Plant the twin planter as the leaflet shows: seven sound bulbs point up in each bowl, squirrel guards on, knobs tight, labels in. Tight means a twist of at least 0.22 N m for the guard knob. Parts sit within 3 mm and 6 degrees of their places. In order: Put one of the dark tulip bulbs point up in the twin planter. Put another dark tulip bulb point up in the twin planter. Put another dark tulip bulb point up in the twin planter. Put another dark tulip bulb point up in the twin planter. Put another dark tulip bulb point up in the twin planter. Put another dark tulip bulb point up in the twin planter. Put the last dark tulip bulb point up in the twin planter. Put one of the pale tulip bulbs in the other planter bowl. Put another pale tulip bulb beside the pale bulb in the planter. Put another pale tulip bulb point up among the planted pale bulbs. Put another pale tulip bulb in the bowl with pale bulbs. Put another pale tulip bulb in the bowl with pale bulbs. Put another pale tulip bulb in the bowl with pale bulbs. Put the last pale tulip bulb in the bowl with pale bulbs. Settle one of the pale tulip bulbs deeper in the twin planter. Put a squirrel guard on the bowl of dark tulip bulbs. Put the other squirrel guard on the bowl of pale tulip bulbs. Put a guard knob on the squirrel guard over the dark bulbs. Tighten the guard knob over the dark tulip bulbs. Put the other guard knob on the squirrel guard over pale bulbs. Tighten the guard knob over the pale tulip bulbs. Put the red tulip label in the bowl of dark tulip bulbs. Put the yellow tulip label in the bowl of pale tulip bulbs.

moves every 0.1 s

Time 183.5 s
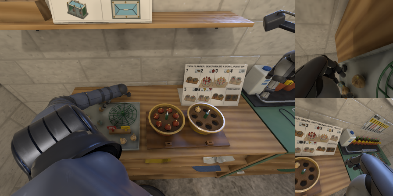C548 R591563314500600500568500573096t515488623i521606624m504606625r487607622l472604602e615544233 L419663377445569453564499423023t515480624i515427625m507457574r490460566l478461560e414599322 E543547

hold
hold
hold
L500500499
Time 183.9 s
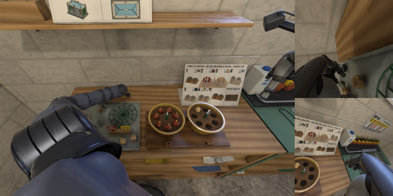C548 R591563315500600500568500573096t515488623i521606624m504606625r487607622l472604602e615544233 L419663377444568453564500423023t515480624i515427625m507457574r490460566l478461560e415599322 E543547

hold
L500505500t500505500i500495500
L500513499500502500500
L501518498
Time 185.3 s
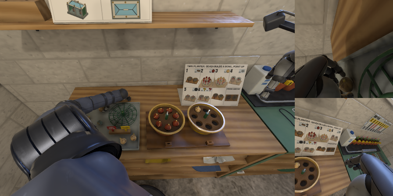C548 R591563315500600500568500573096t515488623i521606624m504606625r487607622l472604602e615544233 L419672376443568454563500422023t515479624i515426625m507457574r490460566l478461560e418604321 E543547

Li500504500
Lt500497500i500504500
Lt500497500i500504500
Lt500496500
Lt500499500i500501500
Lt500495499i500505499m500500499r500500499l500500499
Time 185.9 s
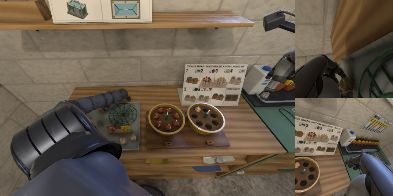C548 R591563315500600500568500573096t515488623i521606624m504606625r487607622l472604602e615544233 L419672377443568454563500422018t515476625i515430625m507457574r490460566l478461560e418604321 E543547

L500493500t501491498i501509498m500500497r500500497l501500497
L501482500500501499500t500490498i501511498
L508473498502501497500t500489498i501511498m500500497r500500497l501499497
L519468496504502495500m500500497r500500497l501499497
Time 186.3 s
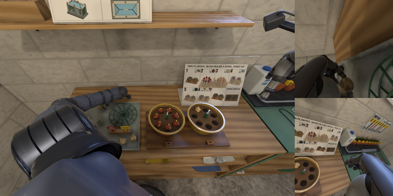C548 R591563314500600500568500573096t515488623i521606624m504606625r487607622l472604602e615544233 L420665376444570456562500421016t515475624i515431625m507457571r490460563l479461557e414600321 E543547

L533467496506502493500t501488497m500500497
L546469497507503491500i501511497m500500497r500500497l500500498e501495505
L555474498507503490500
L558478499507502490500m500500497r500499497l500500498e516505510
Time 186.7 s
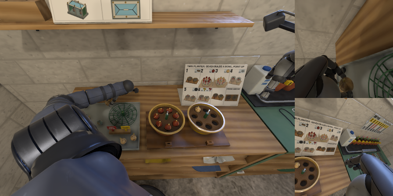C548 R591563315500600500568500573096t515488623i521606624m504606625r487607622l472604602e615544233 L439653376452581466558501419016t515474624i515431625m507457567r490460560l479460554e414598323 E543547

L559481499507502489500e517493519
L558482498508503489500m500500497r500499498l500499498e517481526
L558483496508503489500e520481526
L559485495507503489500e524487523
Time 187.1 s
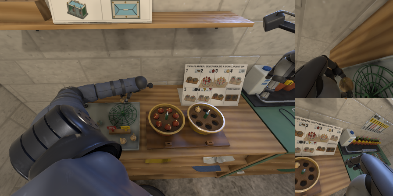C548 R591563315500600500568500573096t515488623i521606624m504606625r487607622l472604602e615544233 L464645375464591478555502416016t515474624i515431625m507456564r490459557l478459552e422593332 E543547

L559487492507503489500m500499499r500499499l500499499e526491520
L559488489507503488500e527494517
L558488487507503488500e528497514
L558489484507504488500t500489498m500499499r500498499e530499512
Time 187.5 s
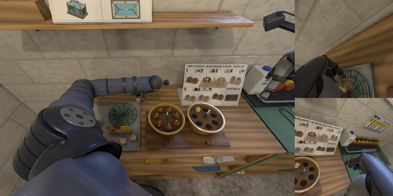C548 R591563314500600500568500573096t515488623i521606624m504606625r487607622l472604602e615544233 L490640371479597490551502414016t515474624i515431625m507456563r490458556l478459551e434591339 E543547

L557491481507504488500e532501510
L557493479506504487500e533503508
L556494477506504487500e534506505
L555495475506504488500e536510502
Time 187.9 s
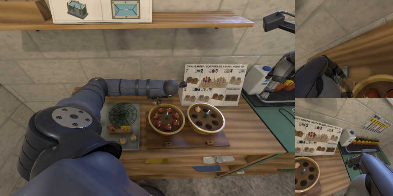C548 R591563315500600500568500573096t515488623i521606624m504606625r487607622l472604602e615544233 L515637363496600500546502411017t515475625i515431625m507455562r490457556l478459551e448592343 E543547

L555496475506504488500e537513498
L555498474506505487500e537514495
L554499473506505487500e537514493
L554502473506505487500e537514491
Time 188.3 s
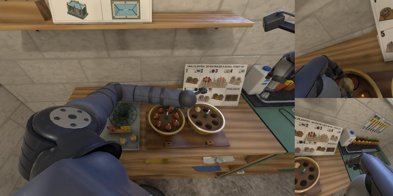C548 R591563315500600500568500573096t515488623i521606624m504606625r487607622l472604602e615544233 L540636352515598509540502409017t515474625i515431625m507455562r490456556l478459551e465598341 E543547

L554504474505505487500e536513488
L554508474505505487500e535513486
L550512477505505487500e530513485
L543516480504505488500e523513485
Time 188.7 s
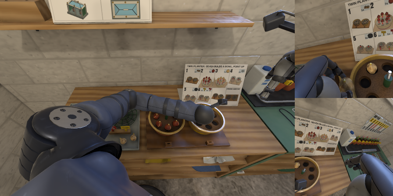C548 R591563315500600500568500573096t515488623i521606624m504606625r487607622l472604602e615544233 L563639342534593515534503406017t515474625i515432625m507455562r490456556l478459551e480603335 E543547

L533520485503504490500e514512486
L521523491502503492500e506511489
L510519496502502494500
L503510498
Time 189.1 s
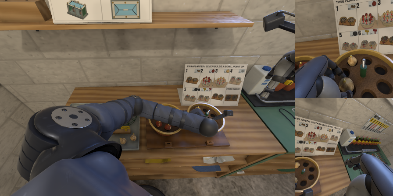C548 R591563315500600500568500573096t515488623i521606624m504606625r487607622l472604602e615544233 L574647337545588516530502405017t515474625i515432625m507455562r490456556l478459551e484608330 E543547

hold
hold
L500505502498500499500
L500510503496500499500
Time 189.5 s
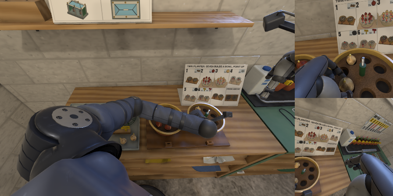C548 R591563315500600500568500573096t515488623i521606624m504606625r487607622l472604602e615544233 L575649337546587516530501405017t515474625i515432625m507455562r490456556l478459551e484608330 E543547

L499512503497500499500
L499511501
hold
hold
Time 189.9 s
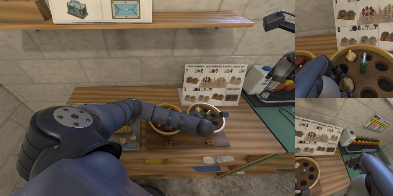C548 R591563315500600500568500573096t515488623i521606624m504606625r487607622l472604602e615544233 L575653338547587513530498405017t515474625i515432625m507455562r490456556l478459551e483610329 E543547

L500501500
L500501500
Lt500491498i501508499
Lt500497499i501503499
Lt500501500i500499500
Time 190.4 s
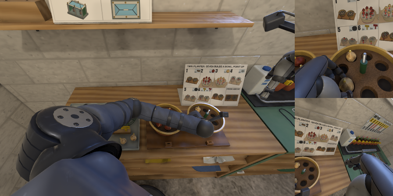C548 R591563315500600500568500573096t515488623i521606624m504606625r487607622l472604602e615544233 L575653338547587513530498405017t515475625i515431625m507455562r490456556l478459551e483610329 E543547

Lt500502500i500498500
Lt500503500i500497500
Lt500504500i500496500
hold
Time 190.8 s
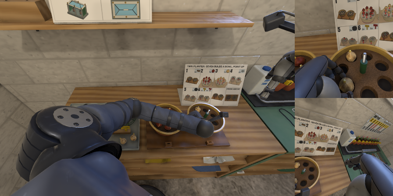C548 R591563315500600500568500573096t515488623i521606624m504606625r487607622l472604602e615544233 L575653338547587513530499405021t515477624i515429625m507455562r490456556l478459551e483610329 E543547

Lt499503500i499496500
L500499500
L500489500t499502500
L499476502
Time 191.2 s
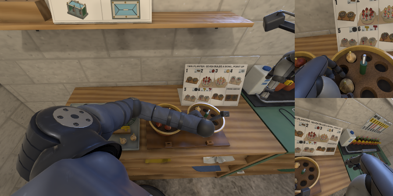C548 R591563315500600500568500573096t515488623i521606624m504606625r487607622l472604602e615544233 L575650338547587513530499405026t514480624i514425625m507455562r490456556l478459551e483609330 E543547

L491467509497501501500t500501500i500501500m500501505r500501502l500501501e493485515
L479465516494502503500t501500500i501502500m500501506r500502506l501502505e481480521
L465469525492503503500m500500506r500502504l501501504e465480522
L454477531491503503500m499500506r500502506l501501506e451481520
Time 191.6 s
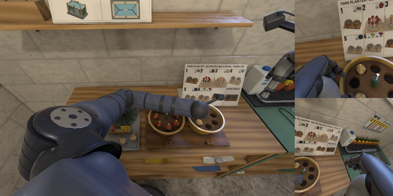C548 R591563315500600500568500573096t515488623i521606624m504606625r487607622l472604602e615544233 L563636345544590504527491404025t515481624i515427625m507456569r490459560l479460555e474602337 E543547

L447486533490502504500m499501505r500501505e445480517
L445492531490501505500m500501504r500501505l500501504e445479512
L444497527490500506500m500500502r500500502l500500502e446479507
L443500524490499507500e449477503
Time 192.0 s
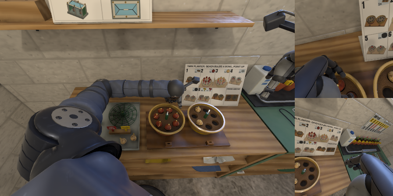C548 R591563314500600500568500573096t515488623i521606624m504606625r487607622l472604602e615544233 L540633357537592490527479406024t515481624i515427625m506457574r490460566l479461559e451593342 E543547

L442504522491498508500
L441506520492497509500
L440509516492497511500
L440510514492496512500
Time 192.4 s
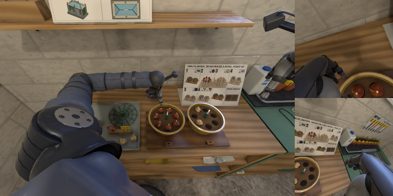C548 R591563315500600500568500573096t515488623i521606624m504606625r487607622l472604602e616544233 L514637365525595480535472411024t515481624i515427625m506456574r490460566l479461559e432584341 E543547

L441512511493496512500
L441513508493496513500r500500501
L440514506494496514500
L440514504494496514500
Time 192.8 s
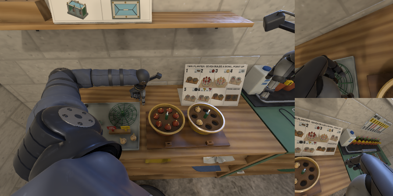C548 R591563315500600500568500573096t515488623i521606624m504606625r487607622l472604602e615544233 L487642368508596472546471416024t515481624i515427625m506456574r490460566l479461559e419576337 E543547

L440514501494496514500
L441514500495497515500
L441514498496498516500
L441514496496498516500
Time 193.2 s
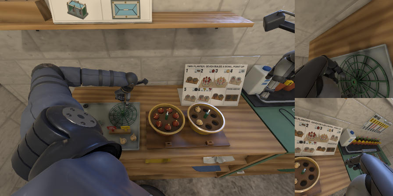C548 R591563315500600500568500573096t515488623i521606624m504606625r487607622l472604602e615544233 L461649367489593465555476420024t515481624i515427625m506456574r490460566l479461560e412569333 E543547

L441514494496498516500
L440514493496499516500
L440513493497501516500
L441513491497502515500
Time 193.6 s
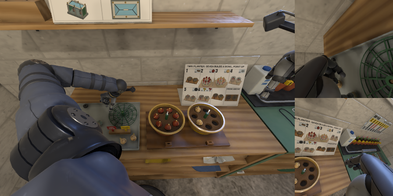C548 R591563315500600500568500573096t515488623i521606624m504606625r487607622l472604602e615544233 L434654364468586460560485421024t515481624i515427625m506456574r490460566l479461560e407564330 E543547

L442513490497502515500
L443512489498503516500
L447512490498504515500
L453511490498504513500
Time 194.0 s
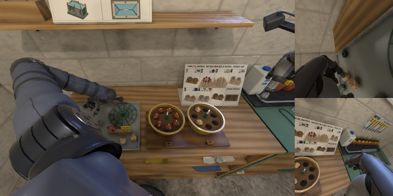C548 R591563315500600500568500573096t515488623i521606624m504606625r487607622l472604602e615544233 L410659360448575458558495419024t515481624i515427625m506456574r490460566l479461560e405561329 E543547

L463512492499504511500
L474512494499503509500
L487508497
L497503499500500502500
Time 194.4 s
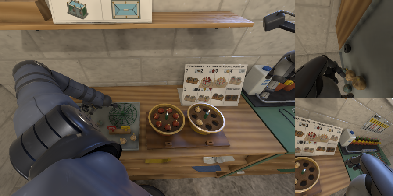C548 R591563314500600500568500573096t515488623i521606624m504606625r487607622l472604602e616544233 L400663358440569459556500417024t515481624i515427625m506456574r490460566l479461560e405563328 E543547

L500500500500500501500
hold
L501501499t500504500i500495501
L501509498500501499500
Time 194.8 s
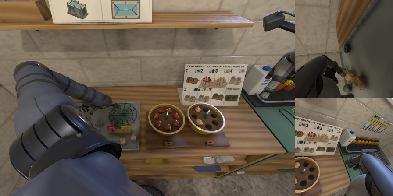C548 R591563315500600500568500573096t515488623i521606624m504606625r487607622l472604602e615544233 L400664358439568459556500417028t515482624i515424626m506456574r490460566l479461560e405564329 E543547

L500517498500502499500i500496500
L500520498
L501518499
L501511500
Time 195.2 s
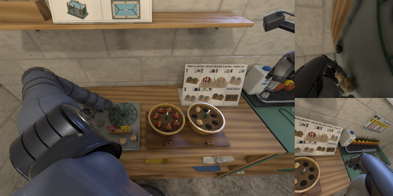C548 R591563314500600500568500573096t515488623i521606624m504606625r487607622l472604602e615544233 L400671357439569460555500416031t515484624i515422625m506456574r490460566l479461560e406570329 E543547

L500503500
hold
hold
Lt500495500i500504500
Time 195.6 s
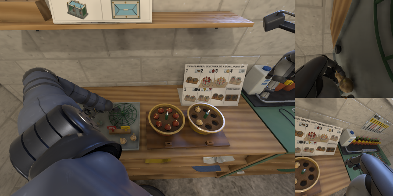C548 R591563315500600500568500573096t515488623i521606624m504606625r487607622l472604602e615544233 L400672357439569460555500416031t515484624i515422625m506456574r490460566l479461560e407571329 E543547

Lt500494500i500505500
Lt500494500
Lt500496500i500505500
Lt500496500
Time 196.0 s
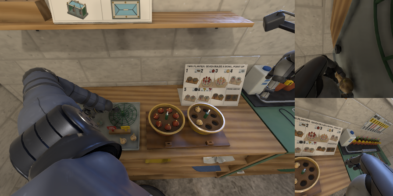C548 R591563315500600500568500573096t515488623i521606624m504606625r487607622l472604602e615544233 L400672357439569460554500416021t515478624i515428625m506456574r490460566l479461560e407571329 E543547

Lt500496500i500504500
Lt500496500i500504500
Lt500496500i500505500
Lt500498500i500502500
Lt500494498i500506498m500500499r500500498l500500499
L500498500t501490497i501510497m500500497r500500497l500500497
